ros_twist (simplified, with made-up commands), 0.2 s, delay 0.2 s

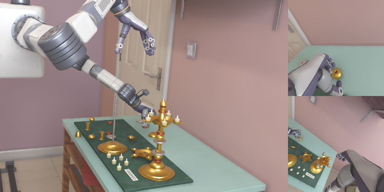R 392 -343 1294, 0 0 -100, 100 0 0, 96, tips 15 -12 123, 21 106 124, 4 106 125, -13 107 122, -28 104 102. L 690 50 864, 22 -38 -90, -86 -51 0, 32, tips 15 -14 112, 16 -79 113, 6 -43 74, -10 -40 66, -21 -39 59. Base. Camera -83 -1474 1440, 41 88 -24, 91 -40 8

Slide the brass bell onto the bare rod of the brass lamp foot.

right_twist: {linear: {x: 0.000, y: 0.000, z: 0.000}, angular: {x: 0.00, y: 0.00, z: 0.00}}
right_gripper: {position: 0.096}
right_thumb: {thumb_x: 0.000, thumb_y: 0.000, thumb_z: 0.000}
right_index: {index_x: 0.000, index_y: 0.000, index_z: 0.000}
right_middle: {middle_x: 0.000, middle_y: 0.000, middle_z: 0.000}
right_ring: {ring_x: 0.000, ring_y: 0.000, ring_z: 0.000}
right_little: {little_x: 0.000, little_y: 0.000, little_z: 0.000}
left_twist: {linear: {x: 0.007, y: 0.001, z: -0.004}, angular: {x: 0.00, y: 0.00, z: 0.00}}
left_gripper: {position: 0.035}
left_thumb: {thumb_x: 0.000, thumb_y: 0.000, thumb_z: 0.000}
left_index: {index_x: 0.000, index_y: 0.000, index_z: 0.000}
left_middle: {middle_x: 0.000, middle_y: 0.000, middle_z: 0.000}
left_ring: {ring_x: 0.000, ring_y: 0.000, ring_z: 0.000}
left_little: {little_x: 0.000, little_y: 0.000, little_z: 0.000}
cmd_vel: {linear: {x: 0.000, y: 0.000}, angular: {z: 0.00}}
